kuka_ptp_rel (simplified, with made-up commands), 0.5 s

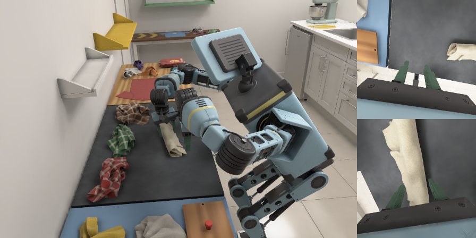R joints 139 22 -98 90 108 -92 -33, 518 -86 856, -13 -5 -99, 97 18 -14, 62. L joints 146 48 -84 115 -68 102 -109, 441 204 960, 0 0 -100, 1 -100 0, 39. Torso joints 265. Base. Camera 517 1195 1600, -4 -88 -46, -100 7 -4

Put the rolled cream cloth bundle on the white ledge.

R: PTP_REL {A1 -0.98, A2 0.06, A3 -0.30, A4 0.34, A5 -0.96, A6 0.70, A7 -0.32}
R: GRIP(60.7)
